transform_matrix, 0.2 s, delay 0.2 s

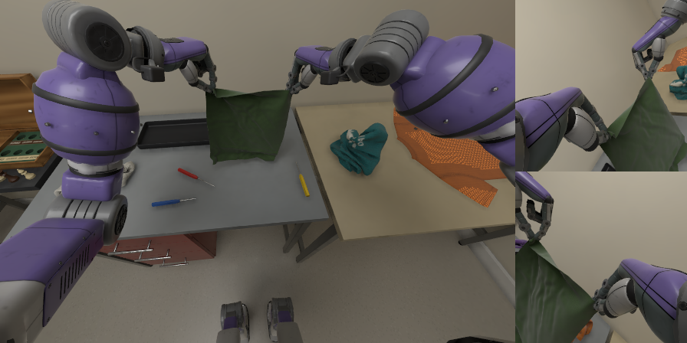R 565 -135 1101, 35 20 -92, 86 31 40, 0, tips 17 45 124, 25 50 126, 5 40 122, -10 43 56. L 563 74 1119, 31 -23 -92, -73 56 -38, 0, tips 15 -41 123, 18 -53 124, 7 -45 63, -10 -43 56. Base. Head -5 55. Camera 143 -6 1342, 57 -5 -82, -9 -100 0
right matrix: -0.364 0.865 0.346 0.565 0.929 0.310 0.203 -0.135 0.068 0.395 -0.916 1.101; gripper: 0.000; thumb: 0.017 0.045 0.124; index: 0.025 0.050 0.126; middle: 0.005 0.040 0.122; ring: -0.010 0.043 0.056
left matrix: -0.607 -0.733 0.307 0.563 -0.795 0.561 -0.231 0.074 -0.003 -0.384 -0.923 1.119; gripper: 0.000; thumb: 0.015 -0.041 0.123; index: 0.018 -0.053 0.124; middle: 0.007 -0.045 0.063; ring: -0.010 -0.043 0.056
base: 0.000 0.000 0.000
head: -0.086 0.958

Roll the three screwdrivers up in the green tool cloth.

right matrix: -0.417 0.842 0.343 0.567 0.909 0.385 0.159 -0.136 0.002 0.378 -0.926 1.116; thumb: 0.018 0.070 0.111; index: 0.019 0.033 0.118; middle: 0.004 0.034 0.117
left matrix: -0.644 -0.709 0.288 0.568 -0.765 0.595 -0.245 0.077 0.002 -0.378 -0.926 1.117; thumb: 0.018 -0.064 0.112; index: 0.020 -0.032 0.113; ring: -0.010 -0.043 0.055
